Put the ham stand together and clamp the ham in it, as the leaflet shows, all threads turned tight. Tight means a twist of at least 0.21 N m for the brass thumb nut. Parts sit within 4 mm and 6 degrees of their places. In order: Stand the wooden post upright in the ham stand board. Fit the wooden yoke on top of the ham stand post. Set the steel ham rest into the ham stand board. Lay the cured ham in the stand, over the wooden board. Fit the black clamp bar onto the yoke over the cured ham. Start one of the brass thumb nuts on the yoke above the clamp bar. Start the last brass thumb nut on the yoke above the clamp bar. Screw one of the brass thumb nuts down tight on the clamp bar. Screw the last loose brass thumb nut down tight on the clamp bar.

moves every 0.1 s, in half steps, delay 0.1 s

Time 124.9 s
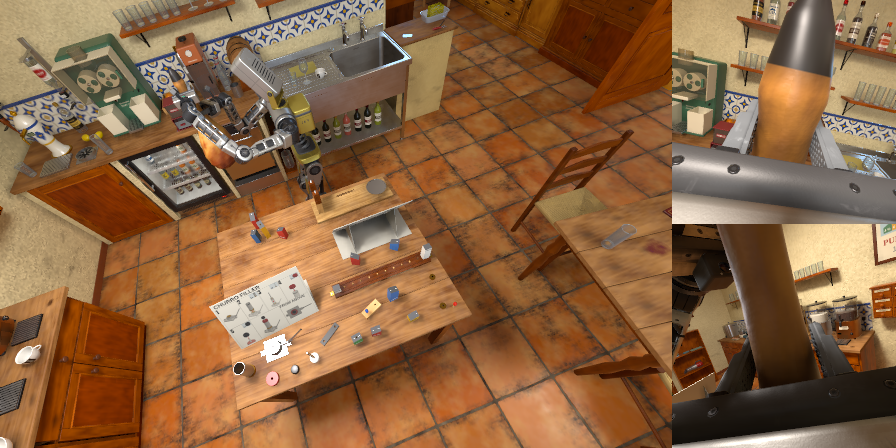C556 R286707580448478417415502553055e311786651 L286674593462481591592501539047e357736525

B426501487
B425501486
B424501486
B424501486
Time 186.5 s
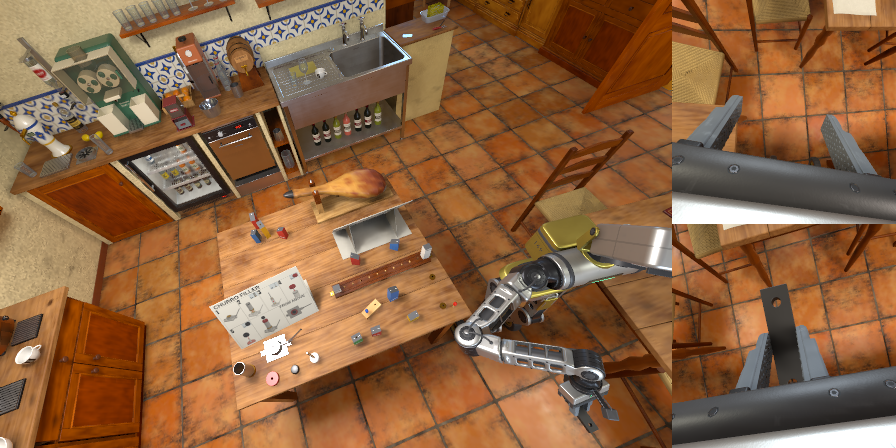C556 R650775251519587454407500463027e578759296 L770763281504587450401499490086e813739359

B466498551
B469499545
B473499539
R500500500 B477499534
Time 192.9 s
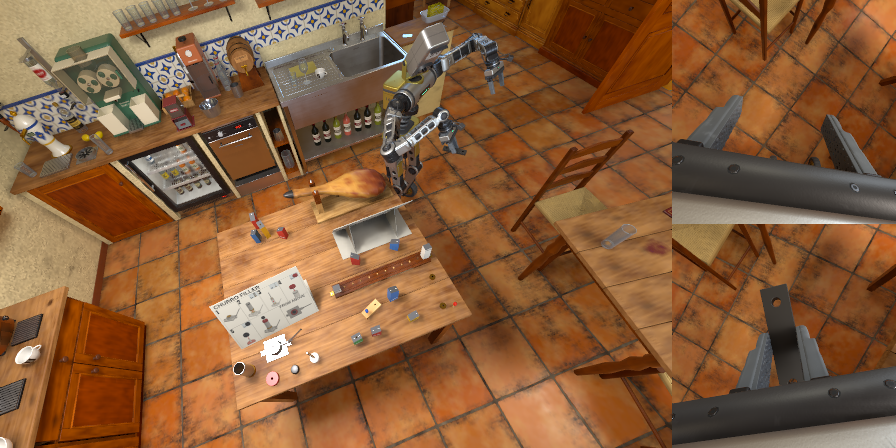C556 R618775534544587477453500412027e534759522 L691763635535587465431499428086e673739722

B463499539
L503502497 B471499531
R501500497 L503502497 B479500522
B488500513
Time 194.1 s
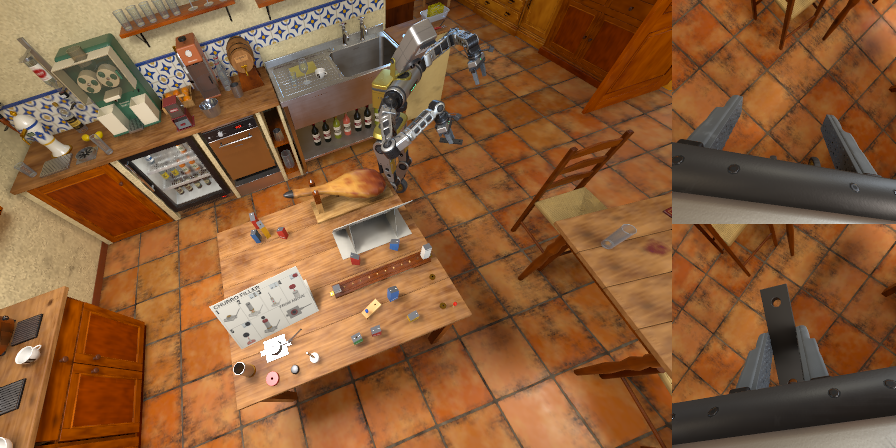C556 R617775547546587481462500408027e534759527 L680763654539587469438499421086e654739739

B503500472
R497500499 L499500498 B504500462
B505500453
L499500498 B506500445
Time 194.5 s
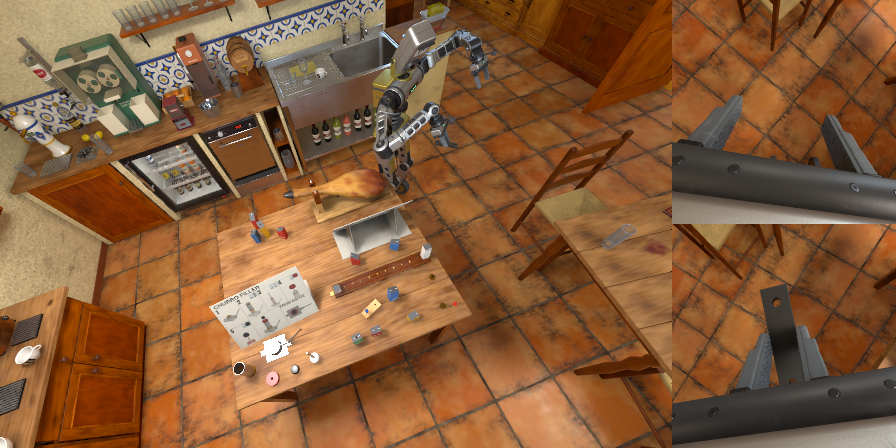C556 R607775540544587476452500412027e522759530 L680763640535587465430499428086e664739727

R499500498 L499500498 B506499438
B507499432
L499500498 B508499427
B509500422
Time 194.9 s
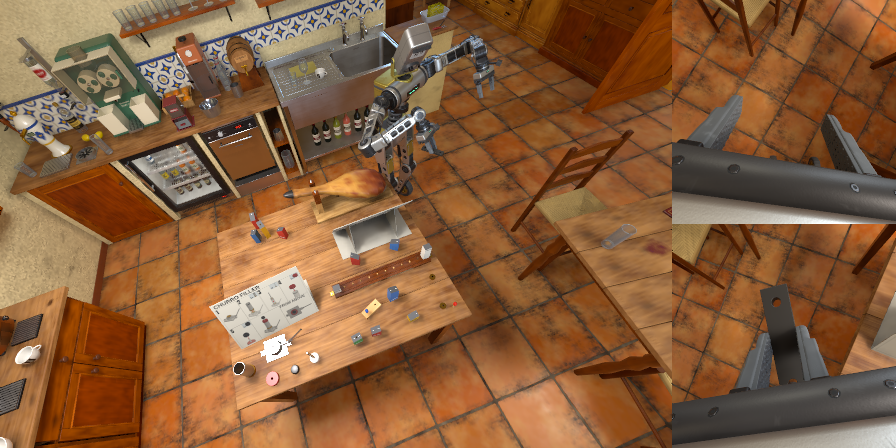C556 R585775530539587468436500423027e500759537 L677763614528587459418499443086e678739702

R500500500 B509500419
B508499418
R498500501 B508499419
B509499420
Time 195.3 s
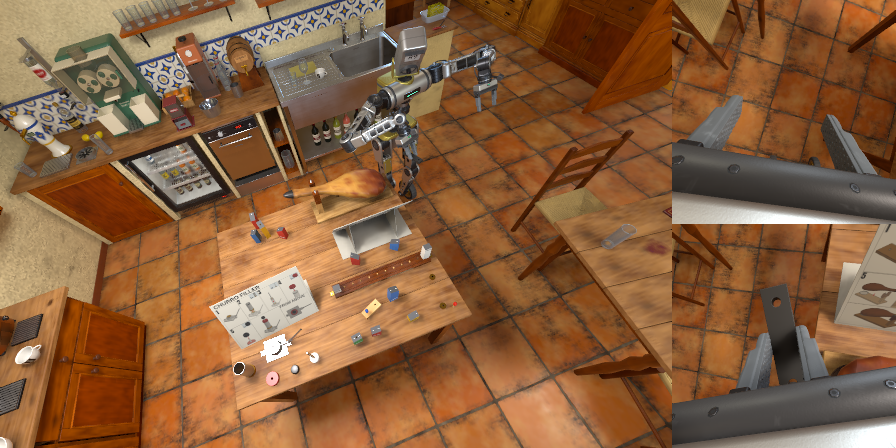C556 R557775524530587460419500441027e476759551 L666763583517587453406499465086e689739669

B509500422
B508500426
B507499431
B506499438
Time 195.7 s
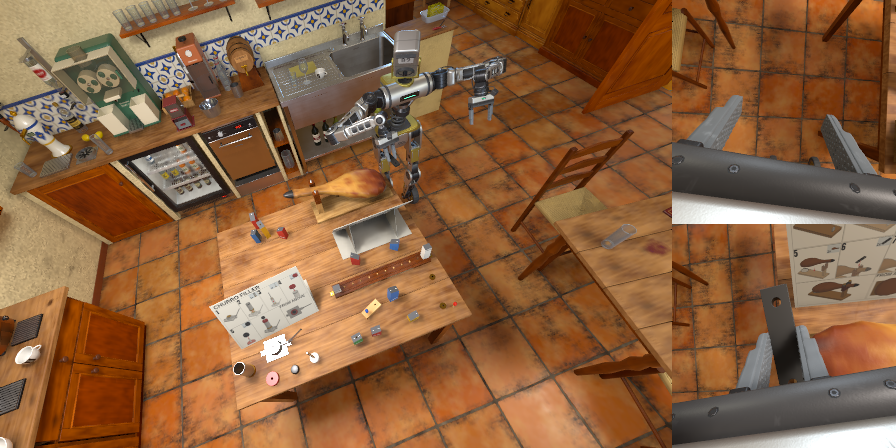C556 R531775525520587454408500460027e457759569 L651763558506587451401499486086e691739637

R500500500 B506500445
B505500453
L503500501 B504500462
R502500499 B503500472
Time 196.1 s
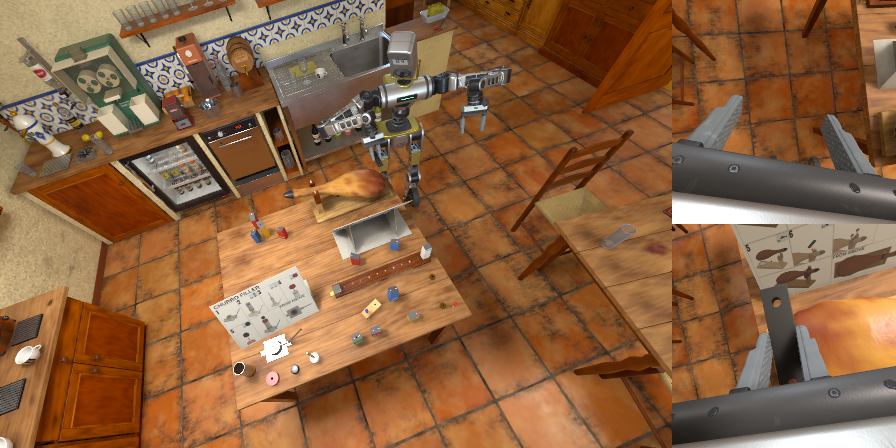C556 R514776529513587452403500474027e448759583 L637763544499587450400499501086e689739617

B502500482
L503500501
R502498499
hold
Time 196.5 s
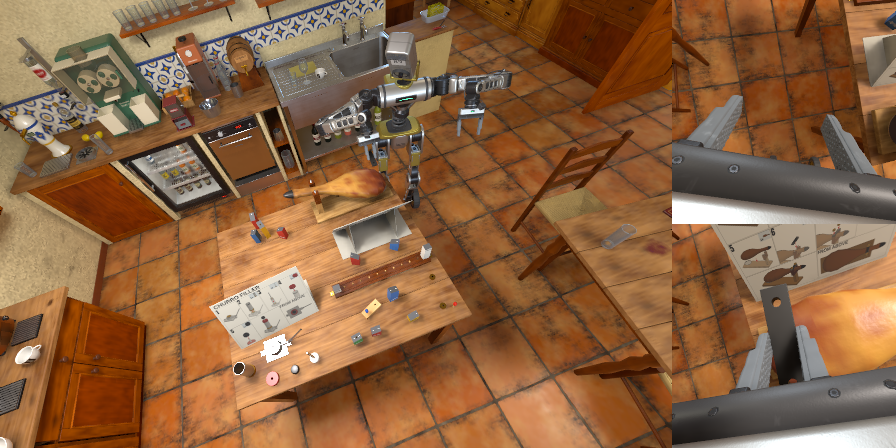C556 R511775530512587451403500477027e446759586 L634763542497587450400499504086e688739612

hold
L500500500
hold
hold
R479502495502500499500
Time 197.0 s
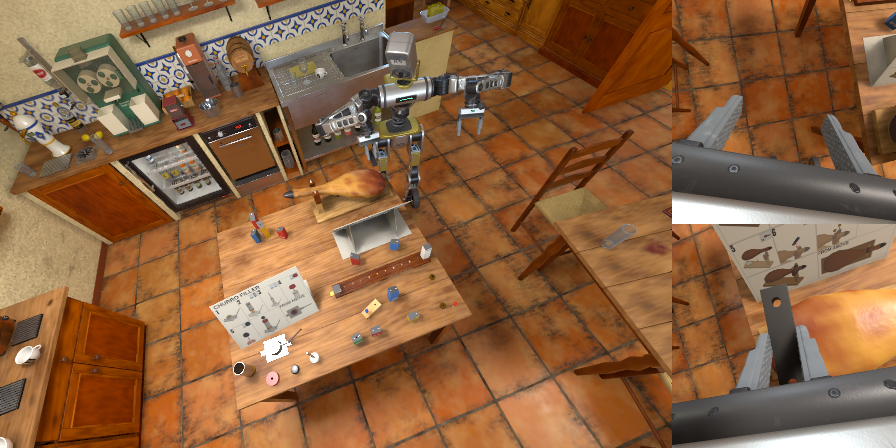C556 R511775530512587451403500477027e446759586 L634763542497587450400499504086e688739613

R455504487504498499500
R428506480505498496500
R410508476505498496500
R400508473505496496500
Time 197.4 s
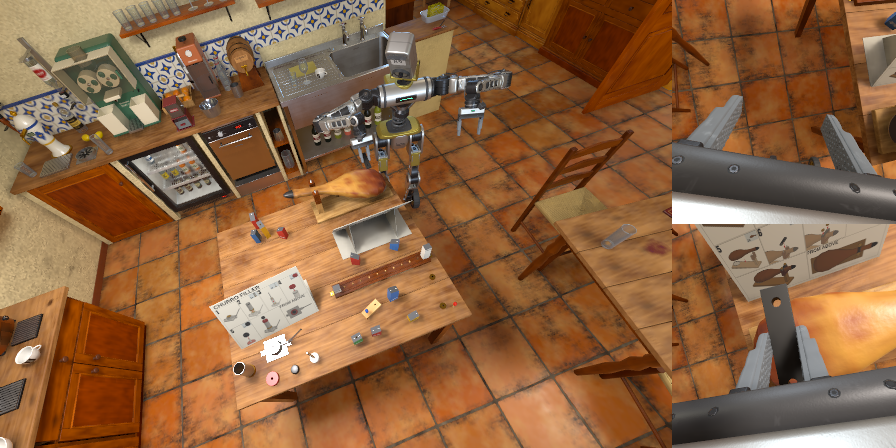C556 R497777526514588455403503476027e441758596 L634763542497587450400499504086e688739613

R398510474504496499500
R398510474504496499500
R397510476
R397510476503496501500
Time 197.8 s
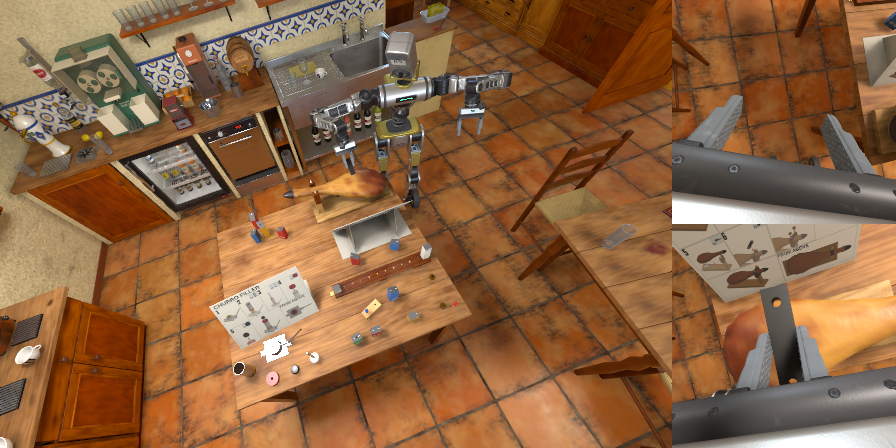C556 R475779520517589458404506473027e437755605 L634763542497587450400499504086e688739613

R398510478
R398510478500496504500
R396510479498496505500
R398510478498496505500
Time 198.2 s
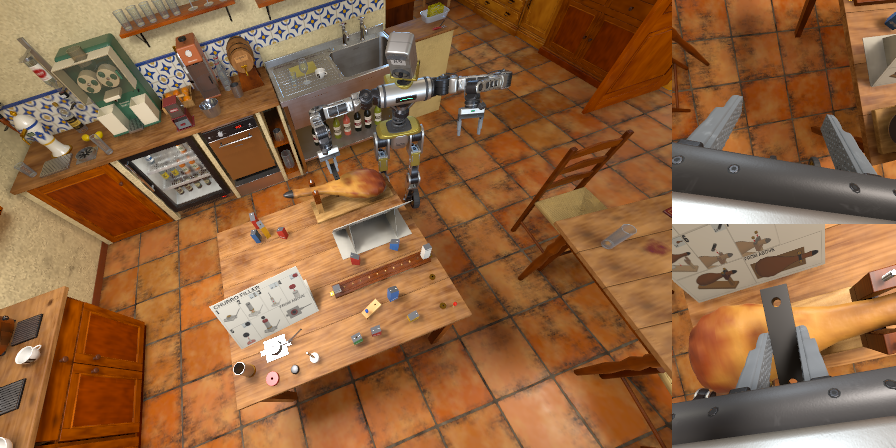C556 R453781516517589458405504470027e436754607 L634763542497587450400499504086e688739613

R402508479498496505500
R421506482498496505500
R445504489
R472502493
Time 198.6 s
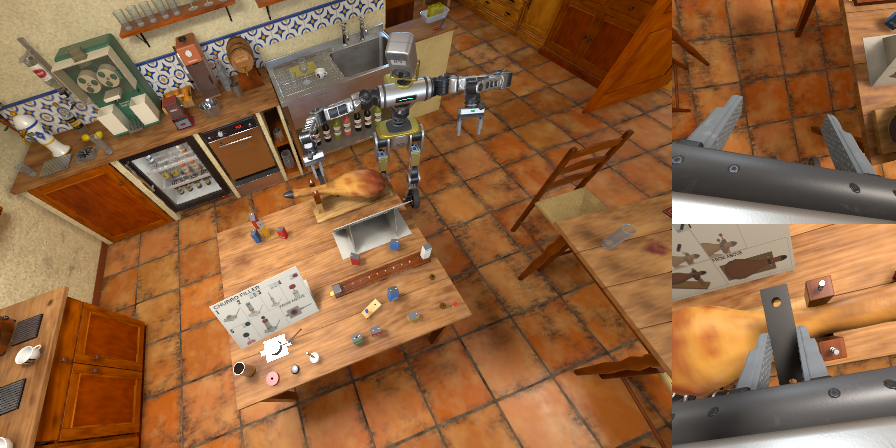C556 R436783512516589458406501467027e437756604 L634763542497587450400499504086e688739612

R490500497499500503500
hold
hold
R486504486
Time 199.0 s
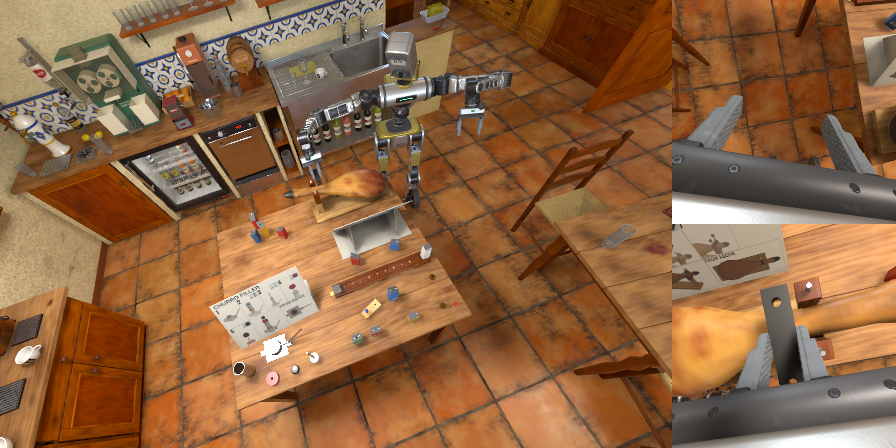C556 R435783512515589457406500467027e437756603 L634763542497587450400499504086e688739612

R470508471
R465516462499498498500
R466520466
R480520480
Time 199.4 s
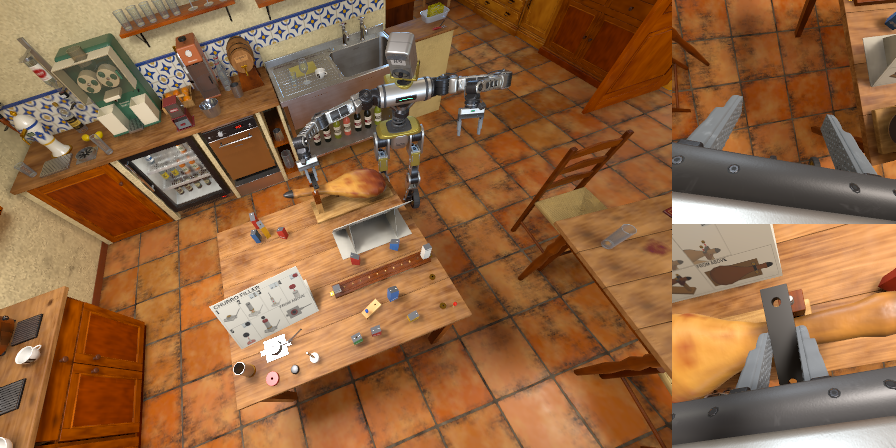C556 R428786505516589457406501466027e441758594 L634763542497587450400499504086e688739612

R492520495
R498520501
R500522500
R500526500
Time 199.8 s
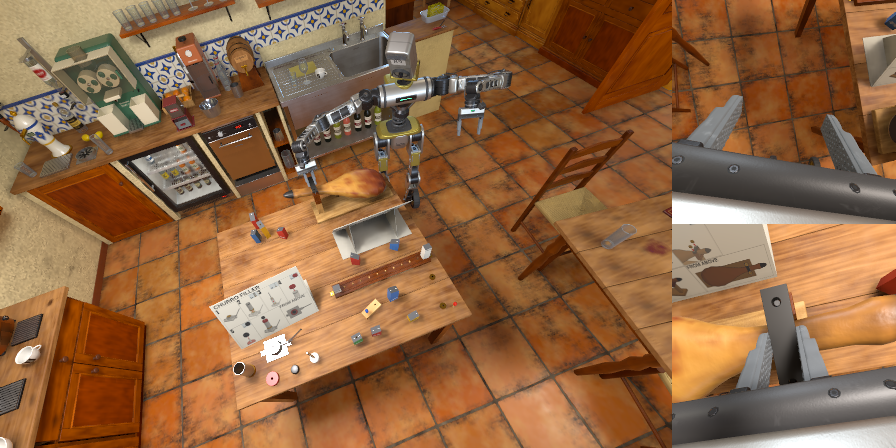C556 R427790505516589457406501466027e441759594 L634763542497587450400499504086e688739612

R500524500
R500516500
hold
hold
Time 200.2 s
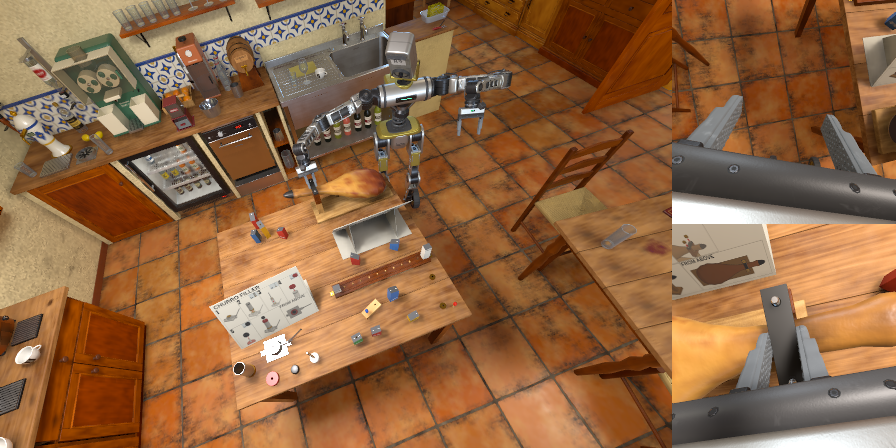C556 R427793505516589457406500466027e441760595 L634763542497587450400499504086e688739612

hold
R500504500500500500510
R500504500500500500509
hold
hold
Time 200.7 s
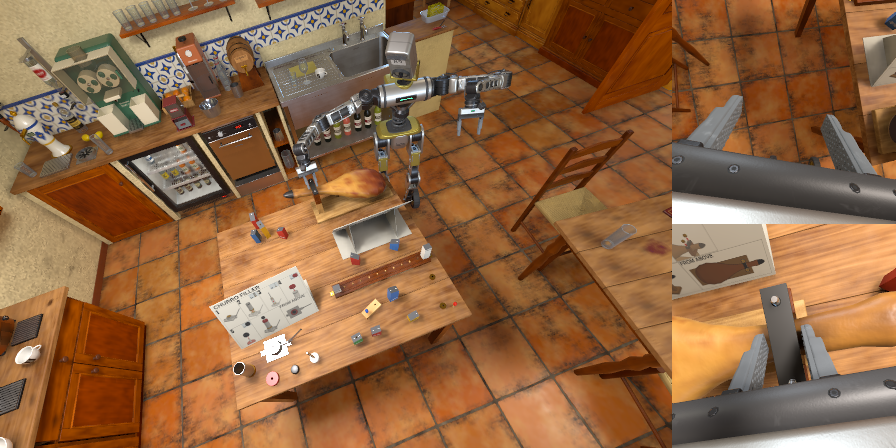C556 R427793505515589457406500466036e441760595 L634763542497587450400499504086e688739612

R500490504
R497472514
R492448524
R489432534502502499500
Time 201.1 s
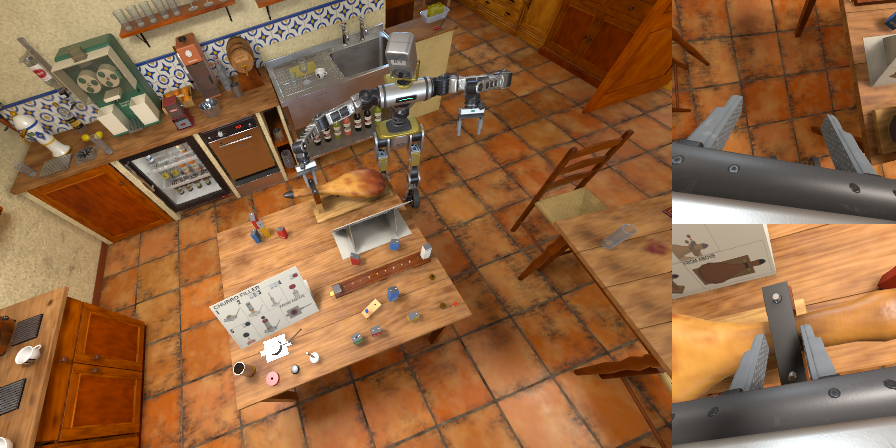C556 R426790507515589457406500466036e441759596 L634763542497587450400499504086e688739612

R502424540504504500500
R524424547510506505500
R550434550513508506500
R572448546513510506500
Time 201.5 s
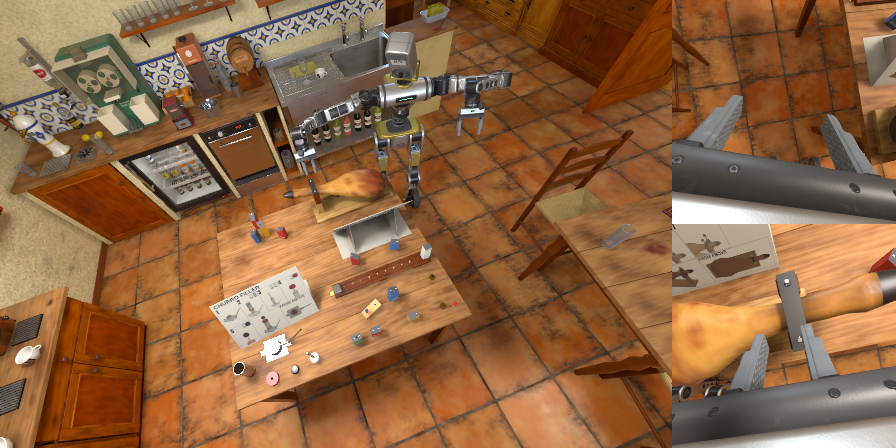C556 R431772517511592461404500471036e438754601 L634763542497587450400499504086e688739612

R587468538510510505500
R598486528508508504500
R604498521504506500500
R606508516502504499500
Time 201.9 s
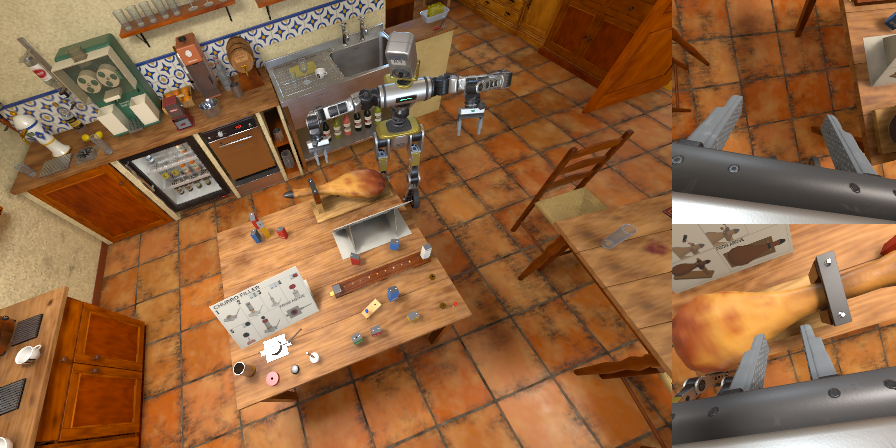C556 R448768523506594466403498476036e437753603 L634763542497587450400499504086e688739612

R605514512e502500489
R606518510499502498500
R606518510497502497500
R606520510495500498500
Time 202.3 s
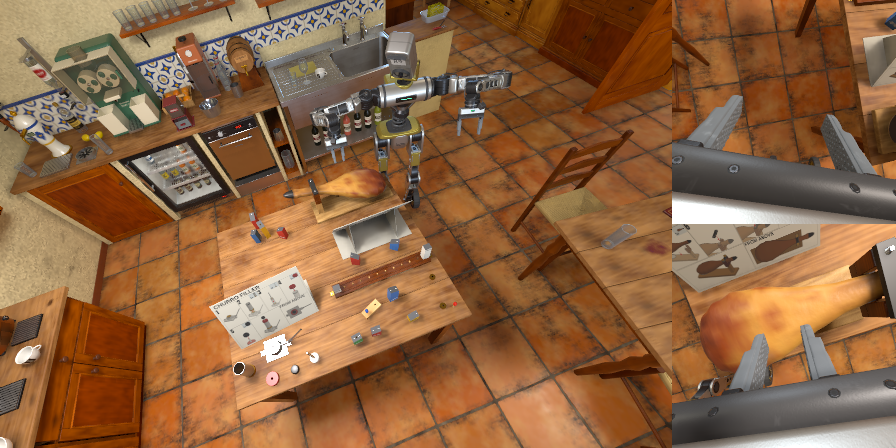C556 R473771526506593465402498479036e438754600 L634763542497587450400499504086e688739612

R605518508492500496500
R605518508492500496500
R604516510490498495500
R605510512487496494500
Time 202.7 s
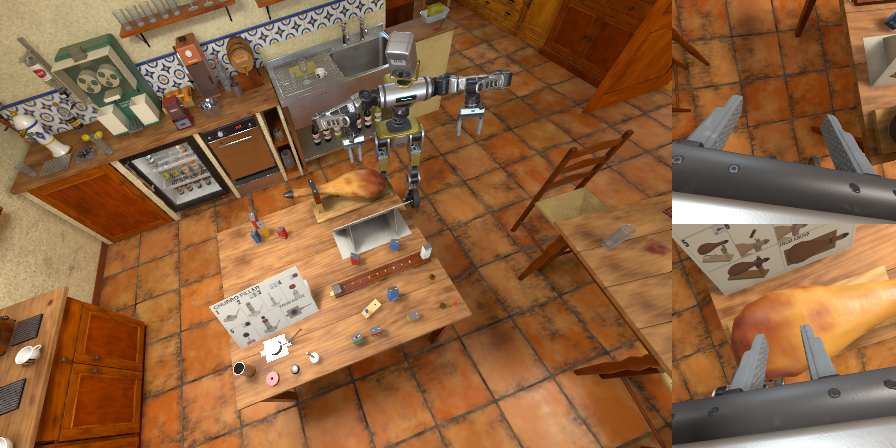C556 R495775527507591459402498479036e442757592 L634763542497587450400499504086e688739612

R590504513487498494500
R568502511490498495500
R543500507492498496500
hold
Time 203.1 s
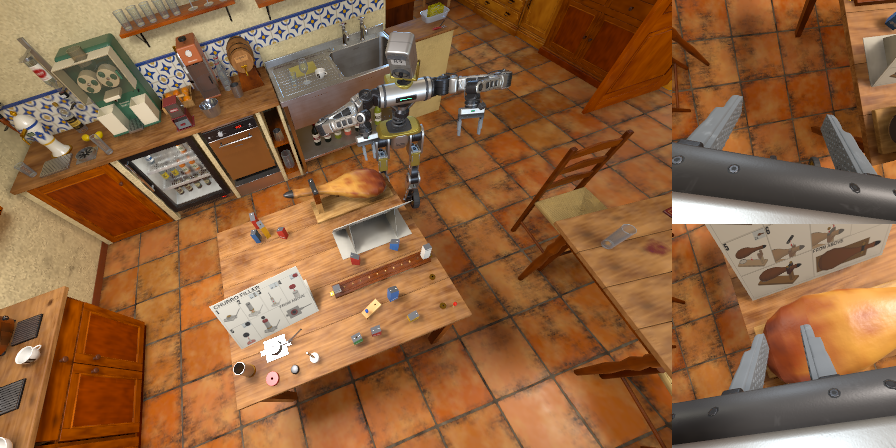C556 R510775530511587452403500477036e447760585 L634763542497587450400499504086e688739612

hold
hold
R500500500
B500500501
B499500506
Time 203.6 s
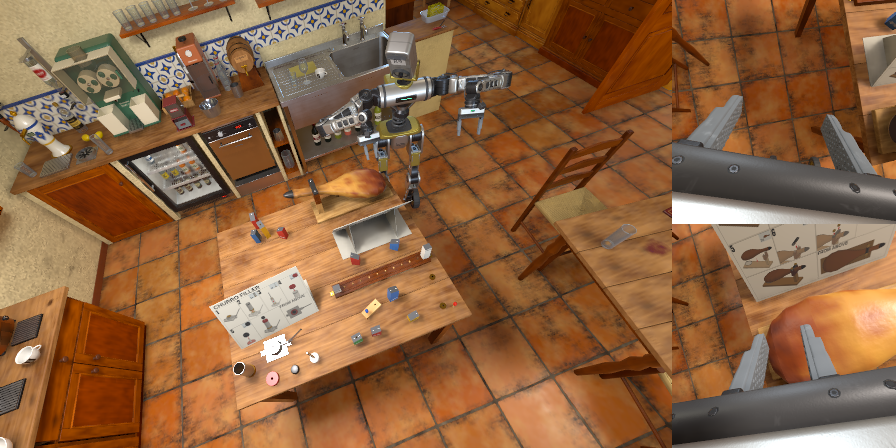C556 R511775530511587451403500477036e447760585 L634763542497587450400499504086e688739613

B499500516
B498500527
L503500501 B497500539
R502500499 B495500549
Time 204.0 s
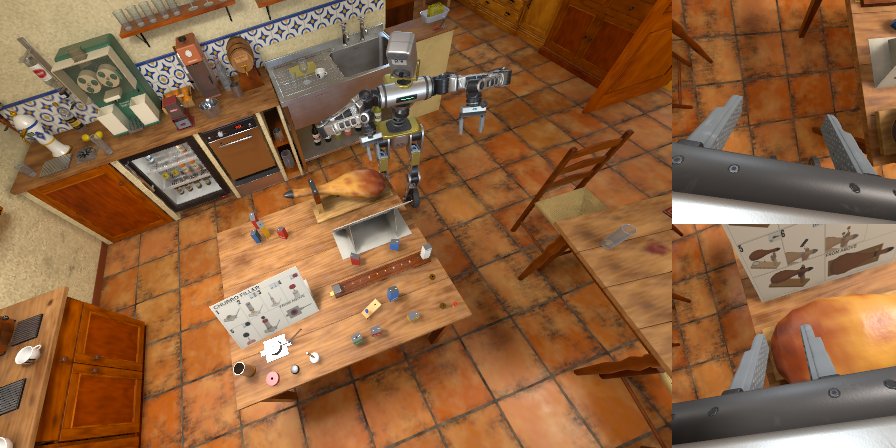C556 R517775528514587452404500472036e452760577 L640763547500587450400499498086e690739623

B494500558
L501500502 B494500565
B494499572
R502500499 B494499576
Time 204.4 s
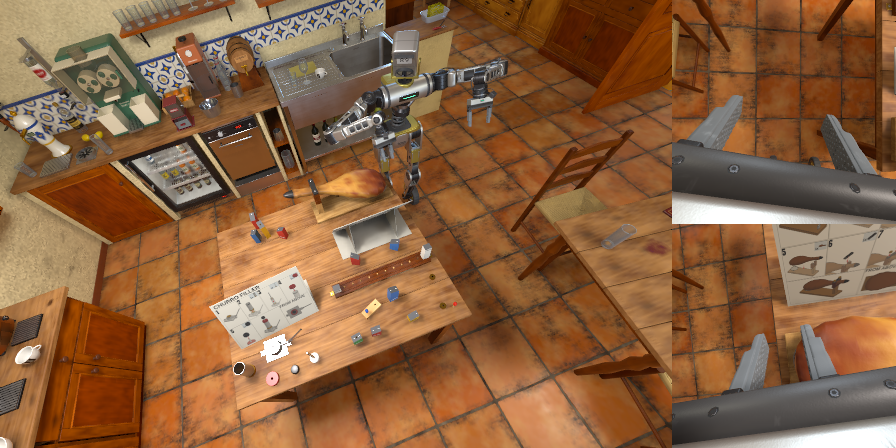C556 R539775524522587455411500455036e466760560 L656763565509587451402499480086e692739650

B493499579
B493500580
R501500502499498498500 L501500502 B493500579
B493500576
